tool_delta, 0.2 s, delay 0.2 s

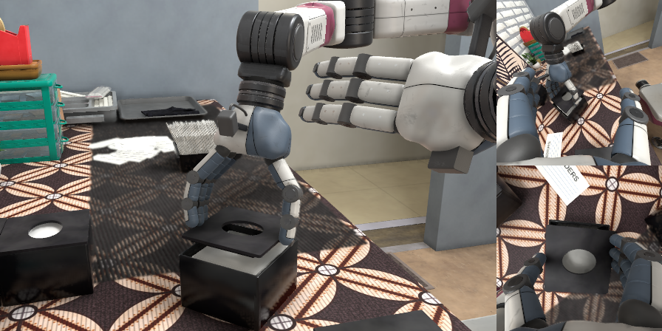R -12 269 601, -18 94 -30, -93 -6 35, 102, tips 0 -63 145, 23 54 147, 0 56 147, -23 61 146. L 135 114 506, -31 28 91, 90 40 18, 126, tips 0 76 145, 23 -74 147, 0 -74 147, -23 -74 147. Camera 1196, 0 31 95, 100 0 0

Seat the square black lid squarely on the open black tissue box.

R508499510499500500486t500506501i500500500m500499500r500492501 L500500500
